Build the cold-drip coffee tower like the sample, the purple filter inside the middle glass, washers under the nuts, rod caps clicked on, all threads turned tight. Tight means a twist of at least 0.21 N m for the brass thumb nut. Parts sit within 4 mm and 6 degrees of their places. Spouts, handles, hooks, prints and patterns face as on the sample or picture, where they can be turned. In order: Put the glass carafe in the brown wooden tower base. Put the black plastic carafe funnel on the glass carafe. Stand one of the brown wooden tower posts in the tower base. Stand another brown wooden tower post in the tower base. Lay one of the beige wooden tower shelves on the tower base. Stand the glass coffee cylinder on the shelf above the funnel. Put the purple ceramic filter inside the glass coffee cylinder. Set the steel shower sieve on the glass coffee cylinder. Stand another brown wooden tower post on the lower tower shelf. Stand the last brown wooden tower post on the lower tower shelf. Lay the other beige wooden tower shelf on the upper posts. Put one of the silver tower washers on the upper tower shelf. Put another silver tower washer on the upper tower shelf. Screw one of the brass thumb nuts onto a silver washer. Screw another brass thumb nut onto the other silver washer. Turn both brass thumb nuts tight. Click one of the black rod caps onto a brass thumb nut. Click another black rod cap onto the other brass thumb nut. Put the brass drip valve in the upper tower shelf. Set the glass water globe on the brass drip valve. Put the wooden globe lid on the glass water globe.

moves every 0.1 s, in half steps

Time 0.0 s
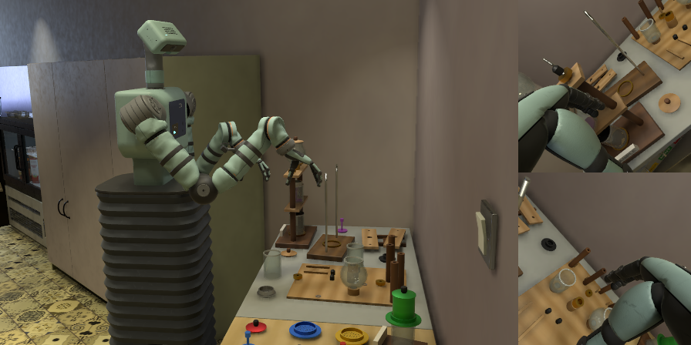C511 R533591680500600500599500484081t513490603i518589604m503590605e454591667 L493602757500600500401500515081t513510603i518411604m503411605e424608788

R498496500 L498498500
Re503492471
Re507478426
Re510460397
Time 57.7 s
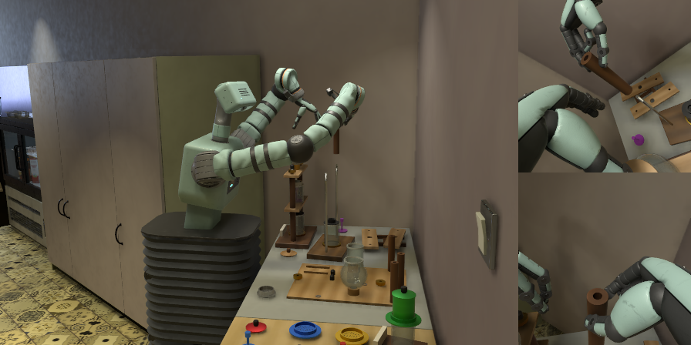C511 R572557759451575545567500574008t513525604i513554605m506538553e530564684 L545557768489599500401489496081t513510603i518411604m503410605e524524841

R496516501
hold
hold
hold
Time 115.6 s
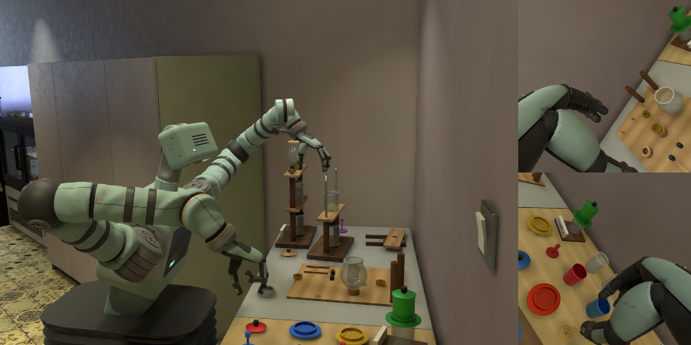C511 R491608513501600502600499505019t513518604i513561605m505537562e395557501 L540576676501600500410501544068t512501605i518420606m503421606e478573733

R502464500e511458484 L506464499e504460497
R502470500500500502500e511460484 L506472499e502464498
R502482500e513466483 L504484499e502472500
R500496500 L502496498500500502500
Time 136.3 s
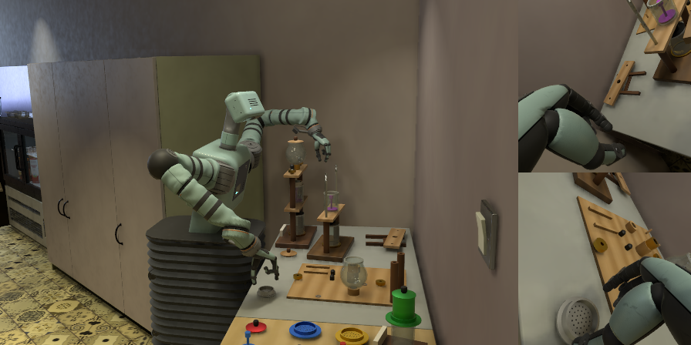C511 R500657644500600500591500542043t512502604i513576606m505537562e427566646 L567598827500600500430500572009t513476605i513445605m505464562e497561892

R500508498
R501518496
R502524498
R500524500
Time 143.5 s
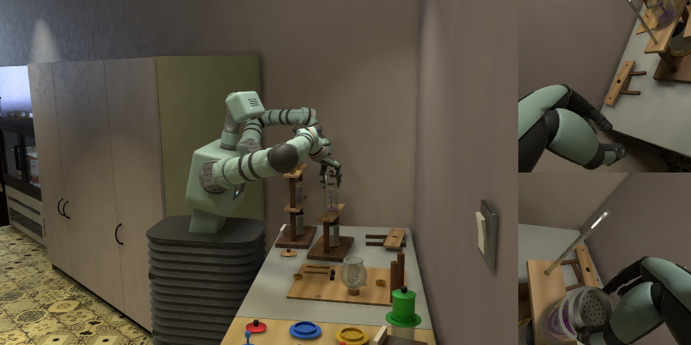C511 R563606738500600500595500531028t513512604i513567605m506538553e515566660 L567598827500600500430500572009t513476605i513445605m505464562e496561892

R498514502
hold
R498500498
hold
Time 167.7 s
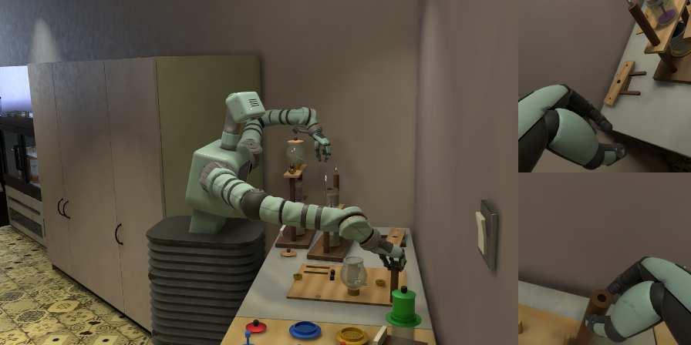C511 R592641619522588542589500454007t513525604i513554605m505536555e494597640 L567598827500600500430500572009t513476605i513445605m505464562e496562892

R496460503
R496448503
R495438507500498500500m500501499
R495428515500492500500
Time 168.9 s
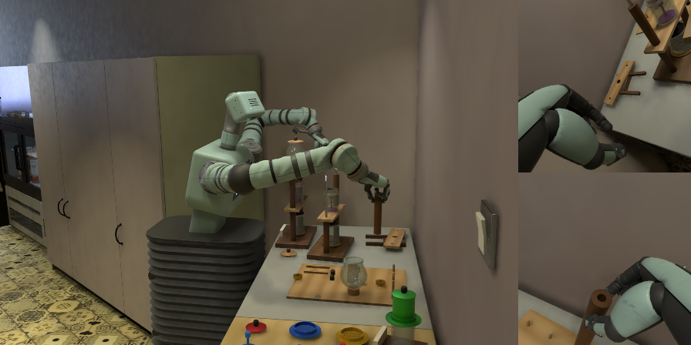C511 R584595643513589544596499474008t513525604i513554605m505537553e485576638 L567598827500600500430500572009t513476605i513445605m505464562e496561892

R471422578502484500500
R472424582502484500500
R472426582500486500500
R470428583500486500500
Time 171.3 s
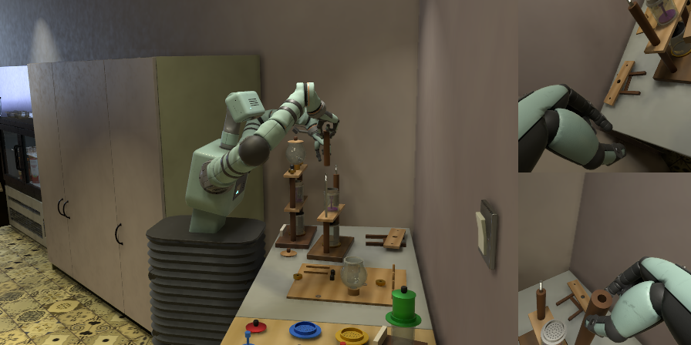C511 R557559719493589546599499517008t512525604i513554605m505537553e493558647 L567598827500600500430500572009t513476605i513445605m505464562e496561892

hold
R497498496
hold
hold
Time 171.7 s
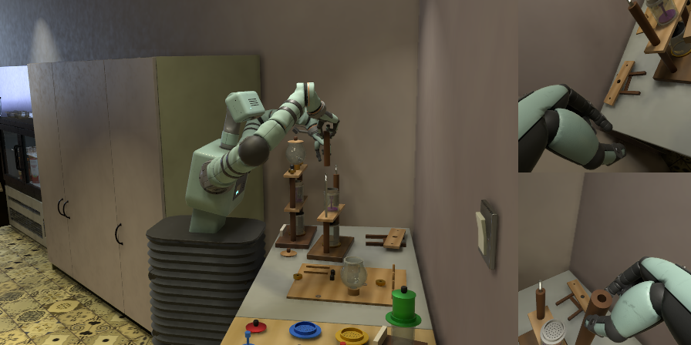C511 R557559718493589546599499517008t512525604i513554605m505537553e493558647 L567598827500600500430500572009t513476605i513445605m505464562e496561892

hold
R494506499
R492518499
R494520499
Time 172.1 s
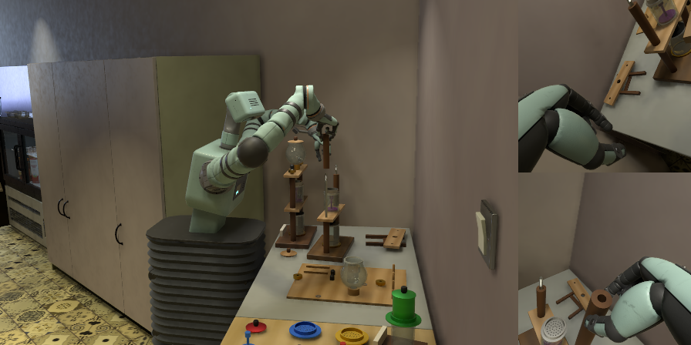C511 R556562718493589546599499517008t512525604i513554605m505537553e492559646 L567598827500600500430500572009t513476605i513445605m505464562e496561892

R496518499
R496512499
R498506498
hold
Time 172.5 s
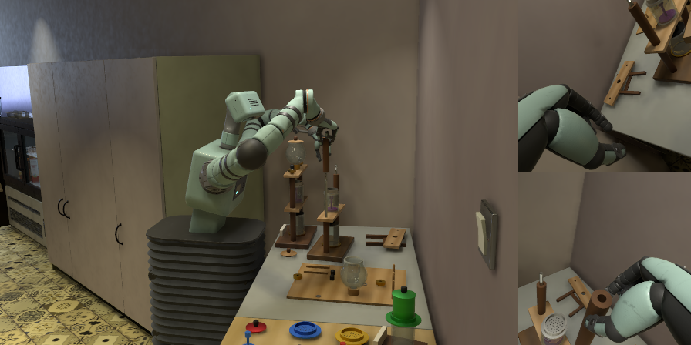C511 R556564718493589546599499517008t512525604i513554605m505537553e492561645 L567598827500600500430500572009t513476605i513445605m505464562e496561892

R498498500
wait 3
R496498501
hold
R496500501
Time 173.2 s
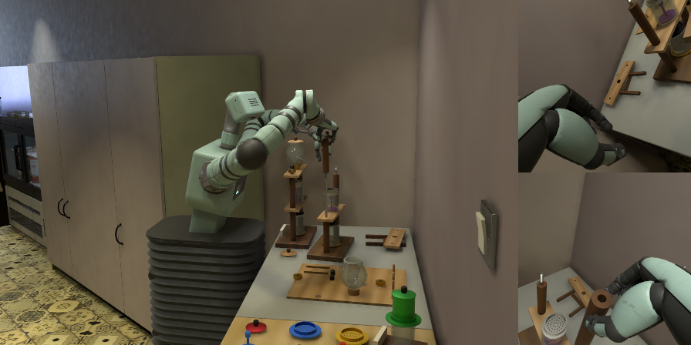C511 R556565718493589546599499517008t512525604i513554605m505537553e492561645 L567598827500600500430500572009t513476605i513445605m505464562e496561892

R496504501
R498506500
R498506500
hold
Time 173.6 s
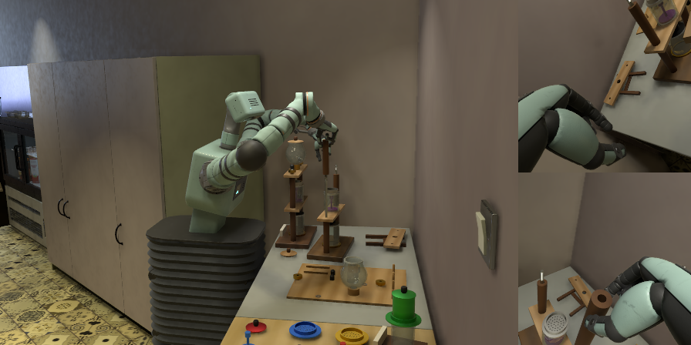C511 R556566718493589546599499517008t512525604i513554605m505537553e491561644 L567598827500600500430500572009t513476605i513445605m505464562e496561892

R498500498
hold
hold
R498510500
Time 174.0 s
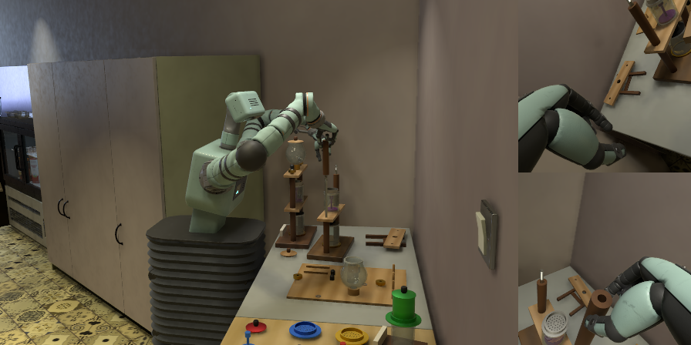C511 R556567718493589546599499517008t512525604i513554605m505537553e491561644 L567598827500600500430500572009t513476605i513445605m505464562e496561892

R498522500
R496530499
R496540499
R498552500
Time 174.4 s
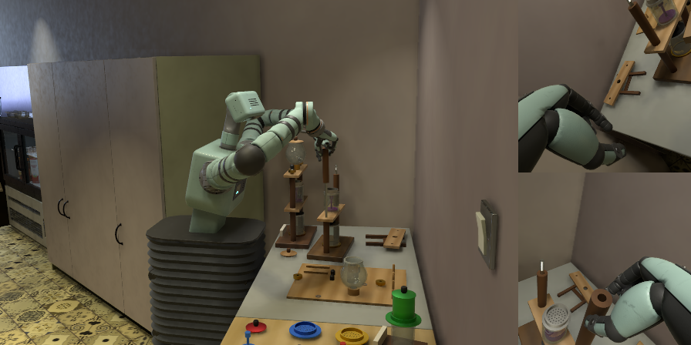C511 R556575718493589546599499517008t512525604i513554605m505537553e490564643 L567598827500600500430500572009t513476605i513445605m505464562e496561892

R498564500
R498572498
R498574498
R498572498
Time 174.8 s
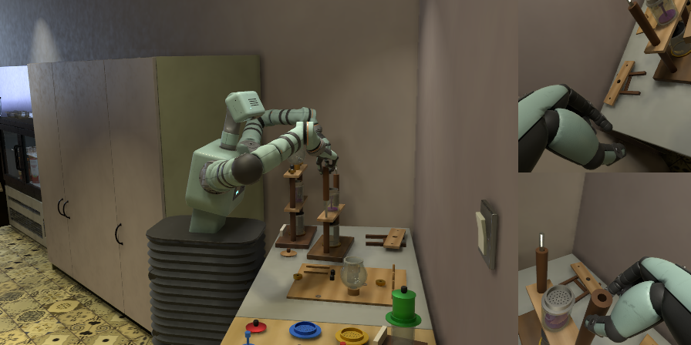C511 R556592718493589546599499517008t512525604i513554605m505537553e488570640 L567598827500600500430500572009t513476605i513445605m505464562e496561892

R498568500
R498556500
R496540501
R496526501
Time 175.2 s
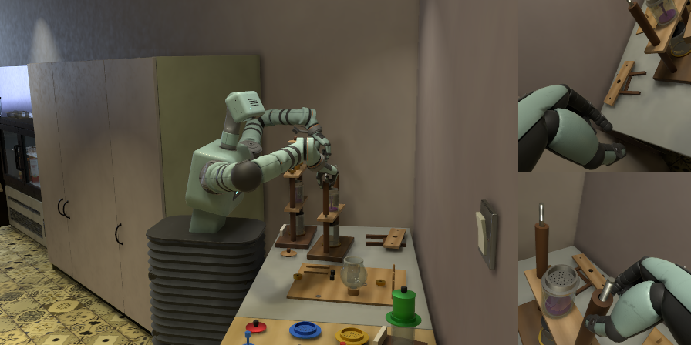C511 R556603718493589546599499517008t512526604i513554605m505537553e487575638 L567598827500600500430500572009t513476605i513445605m505464562e496561892

R498516500e500502498
R498508500
hold
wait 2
Lt500501500i500499500
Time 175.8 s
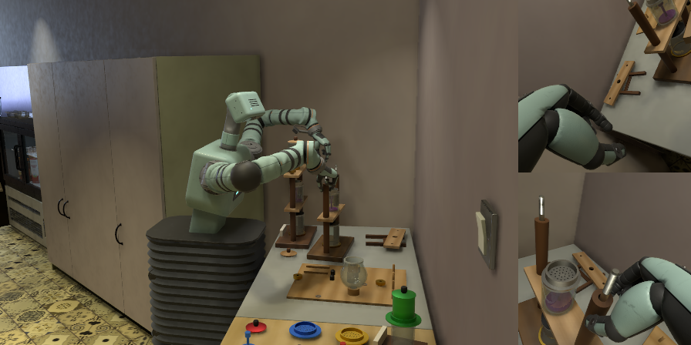C511 R556605718493589546599499517008t512526604i513554605m505537553e487575638 L567598827500600500430500572009t513476605i513445605m505464562e496562892

Lt500508501i500490502m500500509
Lt500520502i502478502m499488529
Lt500528500i502475500m499468539
Lt500526497i504477497m499451531
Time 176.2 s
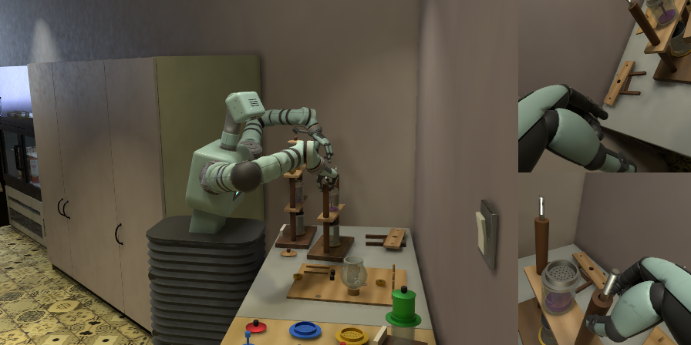C511 R556605718493589546599499517008t512526604i513554605m505537553e487575638 L567598827500600500430500572053t512499606i514421607m504445599e496562892

Li504486497m500463514
Lm500475502
hold
hold
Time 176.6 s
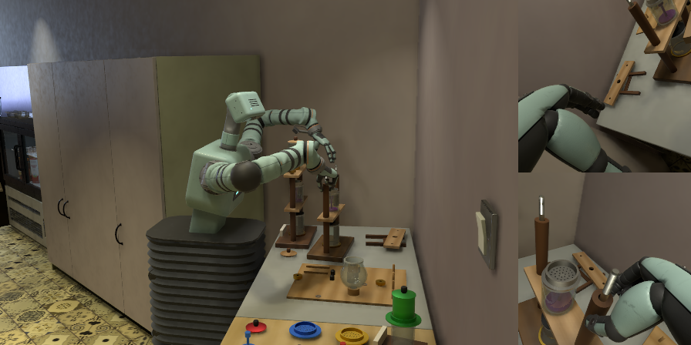C511 R556605718493589546599499517008t512526604i513554605m505537553e487575638 L567598827500600500430500572081t512510603i518411604m504412605e496562892

hold
Lm500499500
hold
Rt502506499i501494499 L498498498t500492501i500506501m500503500
Rt500502500i500498500 L506502489500498500500t500491501i500508501m500505500
R498494498t500499500i500501500 L516510477i500507501m500505500
L528518462500496500500i500504500m500505500
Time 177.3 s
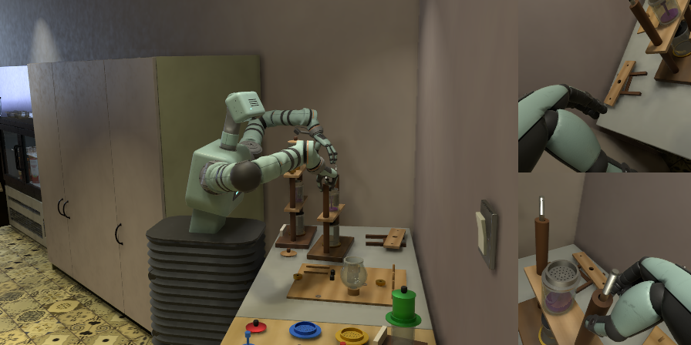C511 R556605718493589546599499517009t512525604i512555606m505537553e487575638 L569599824500600500430500571073t513502604i518419605m504415605e500562892

R498492498t500498500i500501500 L536524451500494500500m500505500
R499482494t500498500i500502500 L546532439500494500500t500496501i500502500m500501500
R499470486t500495500i500505500m500500501 L552536430500492498500t500499500i500499500m500502500
R500458478m500499505 L556538425500490498500i500499500
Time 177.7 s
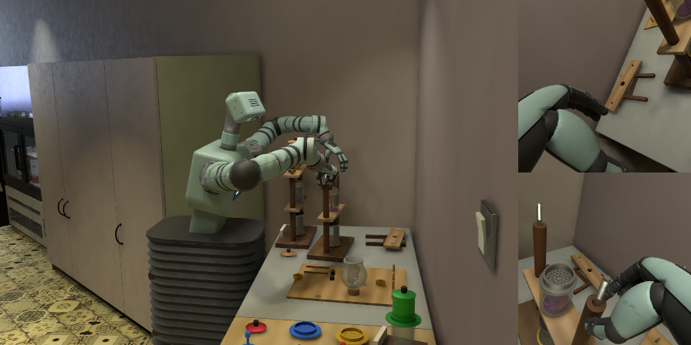C511 R556602717493589546599499517013t512522604i513558605m505537553e486574638 L579607812500600500426499568067t512500605i518421605m504418605e520570888

R499452472t501496500m500499506 L556538425500490498500t500501500
R494456467498502498500m500499506 L556540427500490498500t500501500
R485466460494504499500m500500505 L554540427500490498500
R472480448489504498500t500499500m500500502 L554540429500490498500
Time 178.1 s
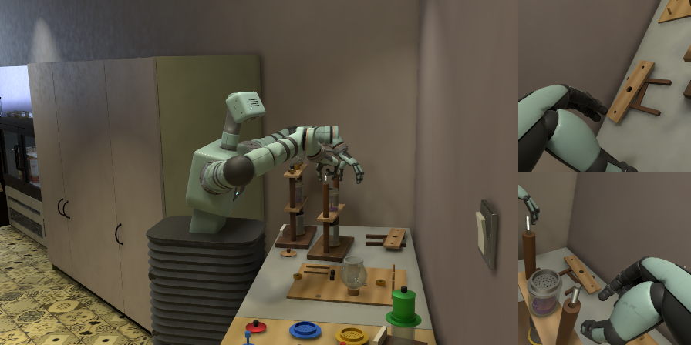C511 R555593709494590544599499516018t513518604i513561605m505536560e481571638 L592616796499600500421499562068t512501604i518420605m504420605e540579876

R460494434487504498500m500500502 L556542429500490498500
R452508423486506499500m500501501 L556544429500488498500e558532425
R449514418484506499500 L557544431499488496500
R447518418482504499500 L557546431499488496500
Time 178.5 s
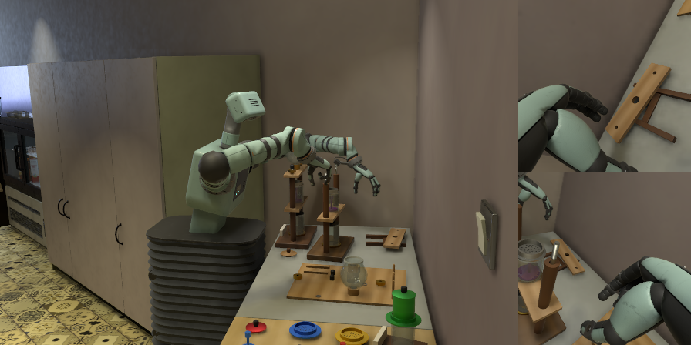C511 R546595692498594534599498511018t513518604i513561605m505537562e462567636 L605626780499600500417499555068t512501604i518420605m504420605e553586860

R447522420482504499500 L557548433500488498500
R449522420482504501500 L557550435500486498500
R450522424482502501500 L556554437500486498500
R457518432482502499500 L553558442500486498500
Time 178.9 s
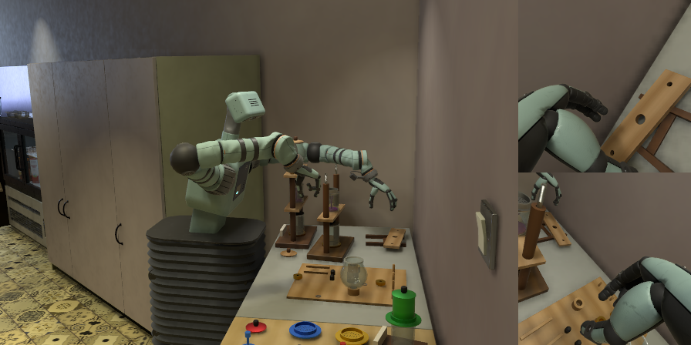C511 R536600674499598522600499509019t513518604i513561605m505537562e442561641 L618638765499600500412499547068t512501604i518420605m504420605e560594841

R464514446484502501500e460496515 L548560449499486496500
R475508460488500500500 L538558461499488496500
R483504475492500499500 L526554475500490498500
R490502488 L514542489500494498500
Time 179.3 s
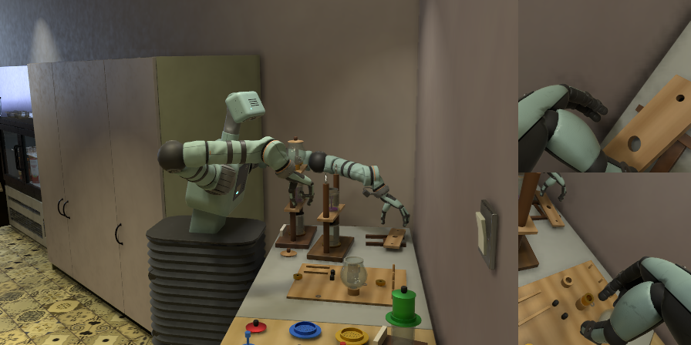C511 R530603664500599513600499508019t513518604i513561605m505537562e434560645 L627651756499600500408499538068t512501604i518420605m504420605e562601826

R496498499 L504530499500496498500
L499516504500498498500
hold
hold
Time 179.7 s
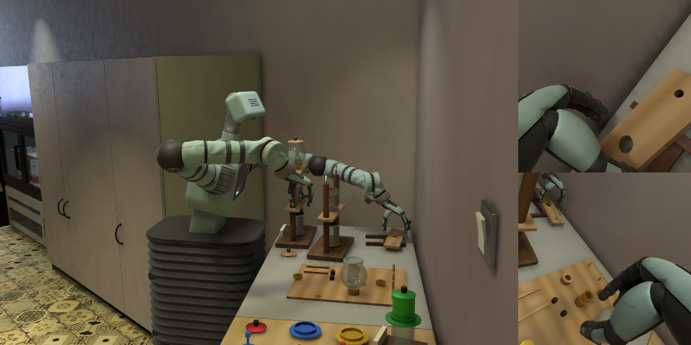C511 R530604663500599512600499508019t513518604i513561605m505537562e434560645 L628656756500600500407500537068t512501604i518420605m504420605e561604824

hold
L498496502
hold
R499496506 L499494504
hold
R499496504
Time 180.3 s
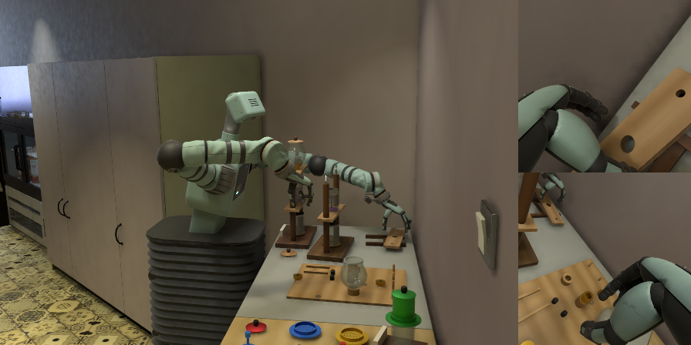C511 R530603664500599512600499508019t513518604i513561605m505537562e434560645 L628655756500600500407500537068t512501604i518420605m504420605e561604824

hold
hold
L498508500500500498500
L498520502
L498526502498500498500
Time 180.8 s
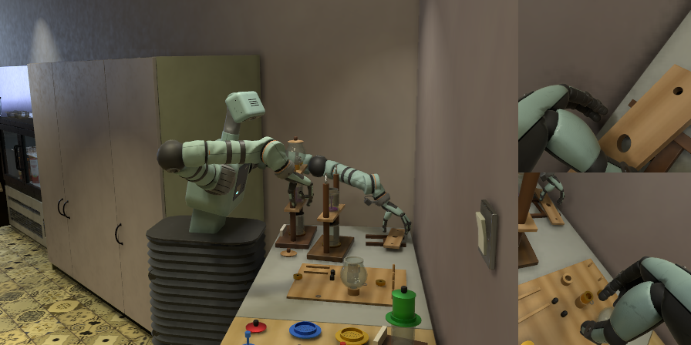C511 R530603664500599512600499508019t513518604i513561605m505537562e434560645 L628658756501600500407501537068t512501604i518420605m504420605e561605824

L498526502
L498520502
L496514503
hold
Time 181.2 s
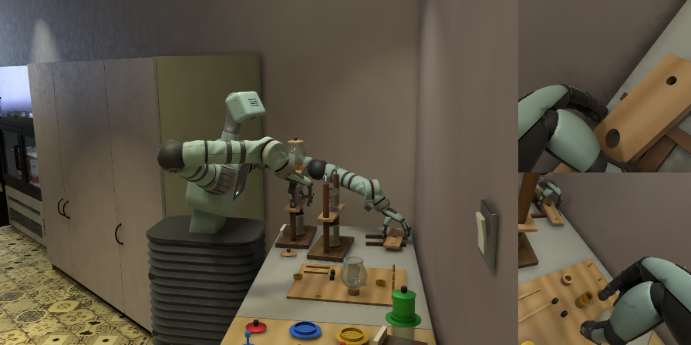C511 R530603664500599512600499508019t513518604i513561605m505537562e434560645 L628663756501600500407501537068t512501604i518420605m504420605e560608823

L498498502
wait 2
Lt500497500i500503500m500503500
Lt500495500i500505500m500505500
Lt500495500i500505500m500505500
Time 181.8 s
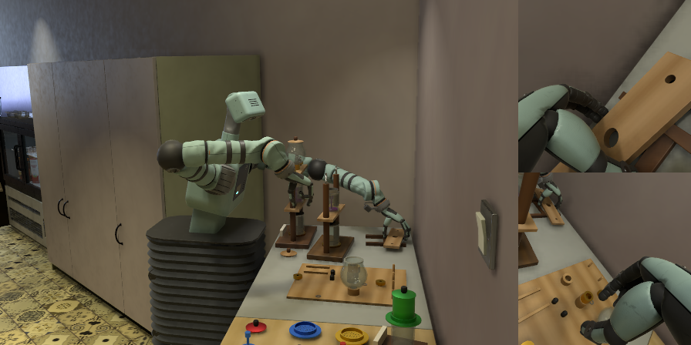C511 R530603664500599512600499508019t513518604i513561605m505537562e434560645 L628663756501600499407501537063t513498604i518423605m504422605e560608823

Lt500495500i500505500m500505500
Lt500495500i500505500m500505500
Lt500495500i500505500m500505500
Lt500499500i500501500m499500500
Lt500489500i500506500m500502500
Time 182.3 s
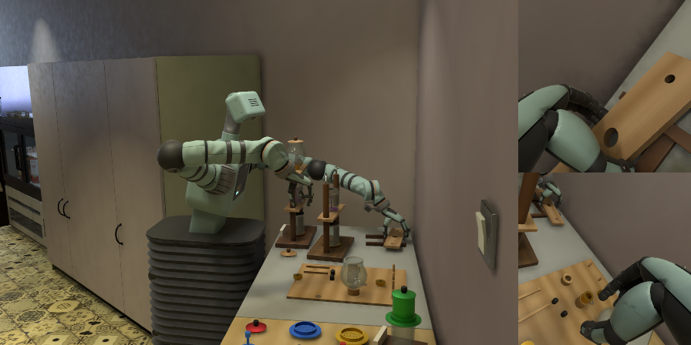C511 R530603664500599512600499508019t513518604i513561605m505537562e434560645 L628663756501600499407502537054t512494604i518428605m503427605e560608823

Lt501479498i500512499m500505499
Lt502473497i500516499m500508499
Lm500509499
Lt502474496i499518498m500510499
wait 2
L498484500
L496468503
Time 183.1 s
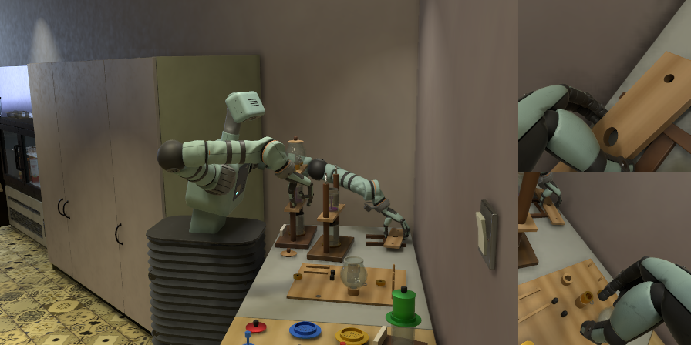C511 R530604664500599512600499508019t513518604i513561605m505537562e434560645 L628663756501600500407501537052t513493605i518428605m503428605e560608823

L494450503e507472507
L491432504
L482414503
L472404505
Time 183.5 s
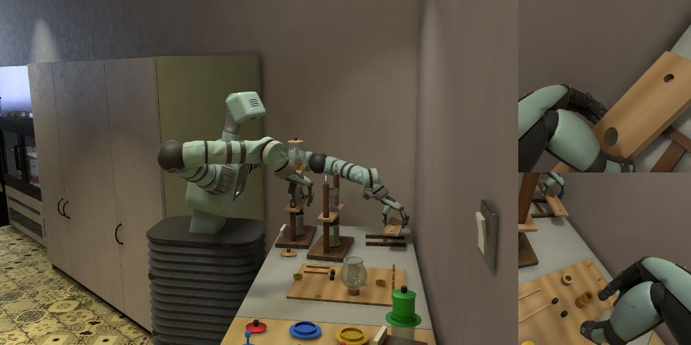C511 R530603664500599512600499508019t513518604i513561605m505537562e434560645 L626649756502600499407502537052t513493605i518428605m503428605e562600827

L464400504
L460400503
L456402502
L451404501500498502500
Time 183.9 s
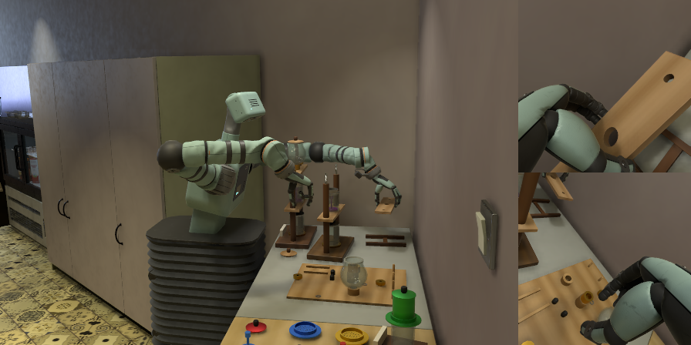C511 R530603664500599512600499508019t513518604i513561605m505537562e434560645 L618628756502600499407502537052t513493605i518428605m503428605e562589833

L447406501e496440509
L443408500
L440410496
L438412495
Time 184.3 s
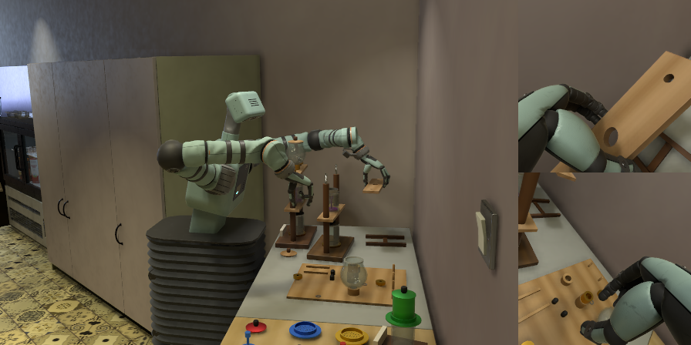C511 R530603664500599512600499508019t513518604i513561605m505537562e434560645 L606608755502600499407502536052t513493605i518428605m503428605e560576835

L435416491
L433418488503500504500
L430420486
L426422483500498502500
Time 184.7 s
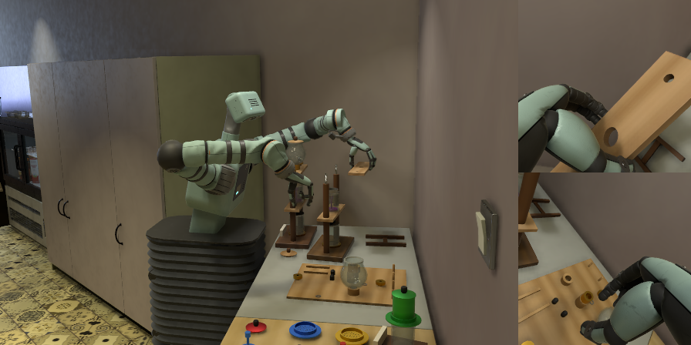C511 R530603664500599512600499508019t513518604i513561605m505537562e434560645 L592591752501600500407501536052t513493605i518428605m503428605e558564833

L423426479
L422434475
L421446469
L425458467t500474495
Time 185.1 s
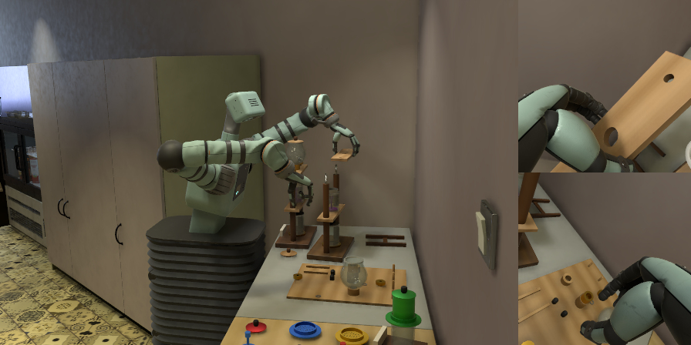C511 R530603664500599512600499508019t513518604i513561605m505537562e434560645 L575578746501600500406501535052t513493605i518428605m503428605e553551828

L435476469
L448494473
L466514482500498502500
L482528491
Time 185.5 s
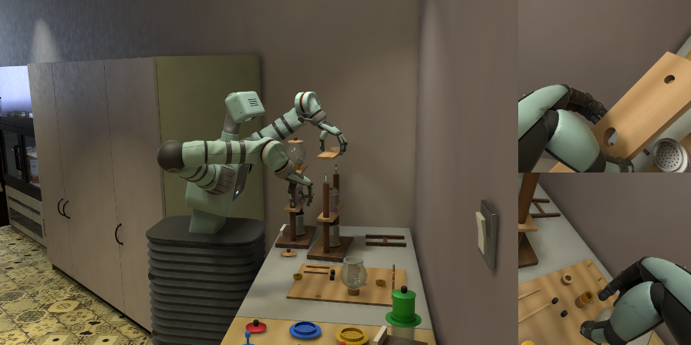C511 R530603664500599512600499508019t513518604i513561605m505537562e434560645 L564576740500600500406500534052t511493604i518428605m503427605e549545822

L491532497
L496528501
L498514502
Lt503474496
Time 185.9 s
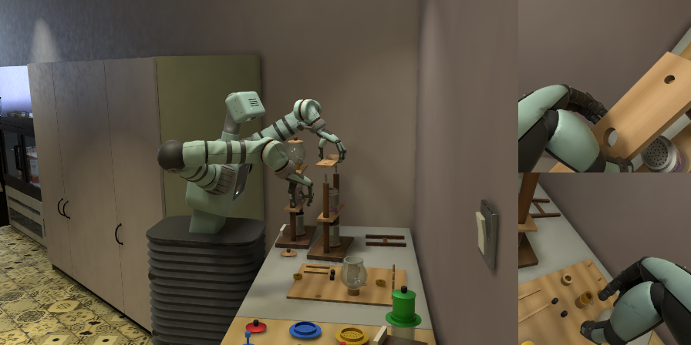C511 R530603664500599512600499508019t513518604i513561605m505537562e434560645 L563583739500600500406500534052t511493604i518428605m503427605e551547821

hold
hold
L498506500
L500516498
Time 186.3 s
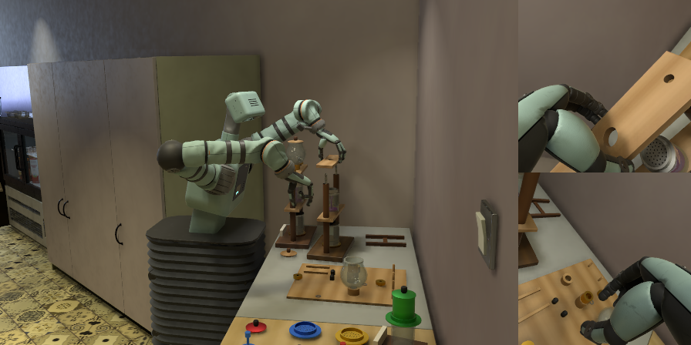C511 R530603664500599512600499508019t513518604i513561605m505537562e434560645 L563583738500600500406500534052t512493604i518428605m503428605e551548821

L500518500500500498500
L500516502
L498510502
L498504502
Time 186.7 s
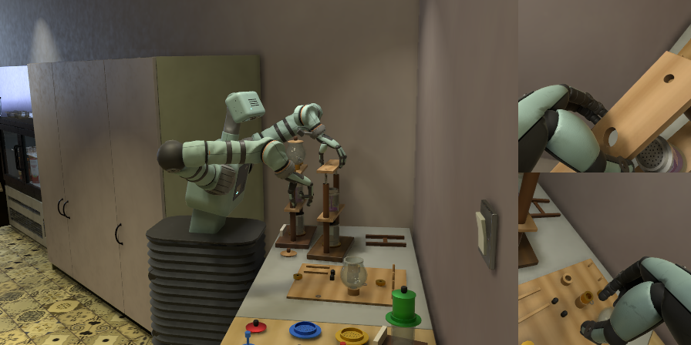C511 R530604664500599512600499508019t513518604i513561605m505537562e434560645 L564588738501600500406500534052t512493604i518428605m503428605e552549821

hold
hold
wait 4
L499498504500502500500
L499500504
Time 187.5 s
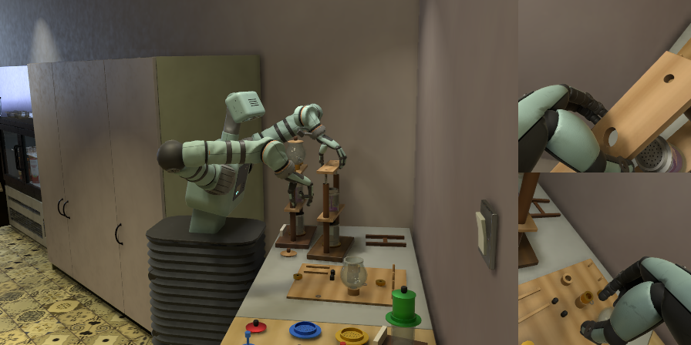C511 R530603664500599512600499508019t513518604i513561605m505537562e434560645 L564588738500600500406500535052t512493604i518428605m503428605e552550821

L498502502
L496504503
L496506503
hold
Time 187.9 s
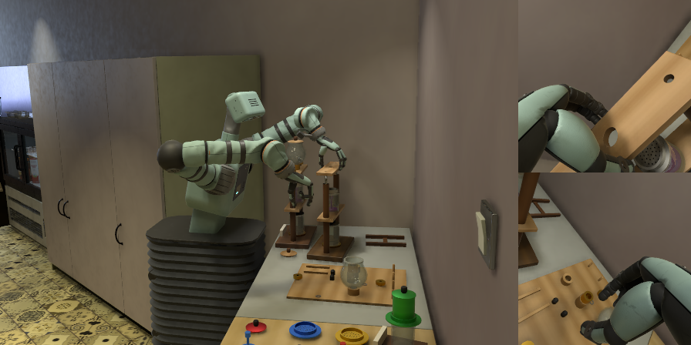C511 R530603664500599512600499508019t513518604i513561605m505537562e434560645 L564590738500600500406500535052t512493604i518428605m503428605e553550821

hold
hold
L498510502500502500500e509518496
L498522502
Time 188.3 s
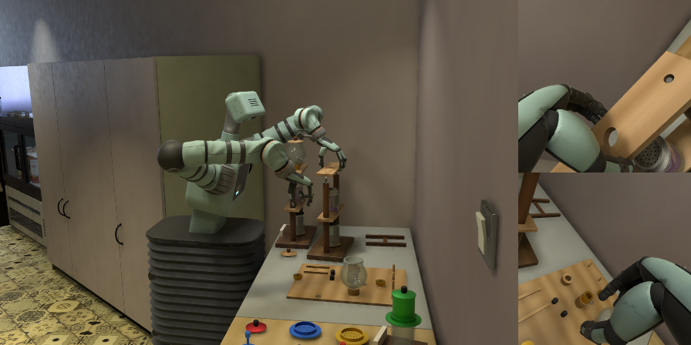C511 R530603664500599512600499508019t513518604i513561605m505537562e434560645 L564591738500600500407500536052t512493604i518428605m503428605e553552821

L499526504
L501526504
L498522502
L498514502
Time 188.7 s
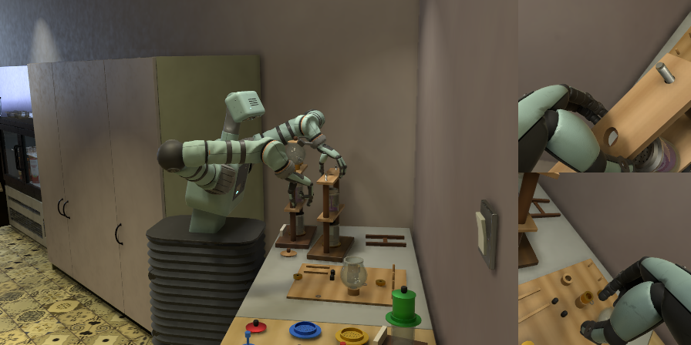C511 R530604664500599512600499508019t513518604i513561605m505537562e434560645 L564597738500600500407500536052t513493605i517428605m503428605e555555821

L498506502
hold
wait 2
Rt500499500i500502500
Rt500493501i500508501
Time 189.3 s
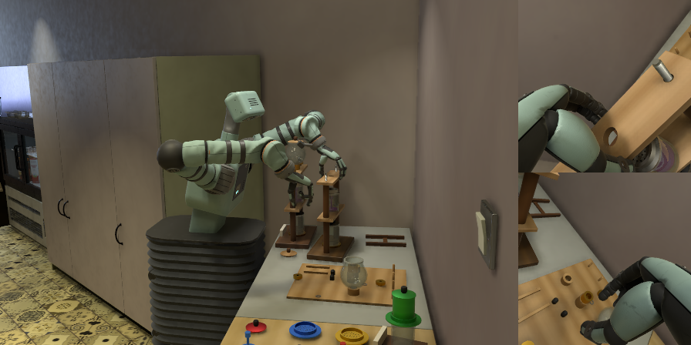C511 R530603664500599512600499508019t513518604i513561605m505537562e434560644 L564598738500600500407500536052t513493605i517428605m503428605e555556821

Rt500483502i500518501
Rt500476499i500521499
Rt500479497i500519497
Rt500487497
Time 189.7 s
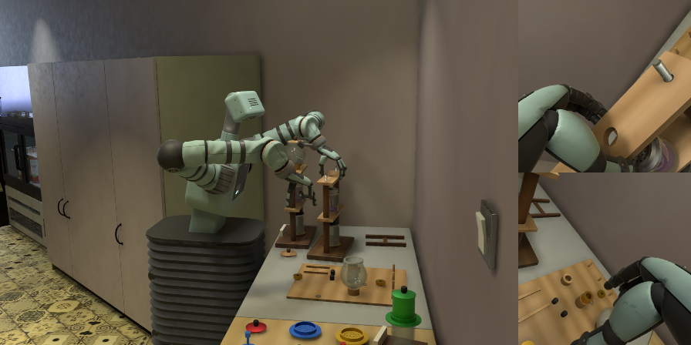C511 R530603664500599512600499508052t512496605i512584605m505537562e434560644 L564598738501600500407500536052t513493605i517428605m503428605e555556821

hold
hold
hold
R497508492498504500500t500509500i500495501 Lt500487499i500509500m500505499
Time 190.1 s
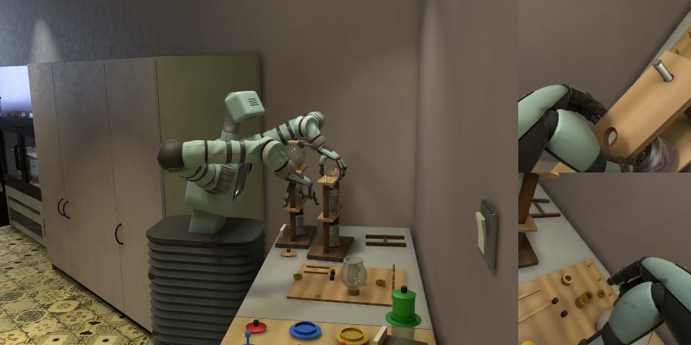C511 R530604663500599512600499508061t512490603i512589604m505537562e434560645 L564598738501600500407500536052t513493605i517428605m503428605e555556821

R497522482498510500500t500513496i500490499 Lt501500500i500501500m500501500
R497536470496514501500t500516489i500488494 L498498502t500501500i500499500m500499500
R497548460496518501500t500513488i500487488 L498494502t500501500i500498500m500498500
R497562448494522499500t501511491i501489489 L498480502t500501500i500498500m500497500
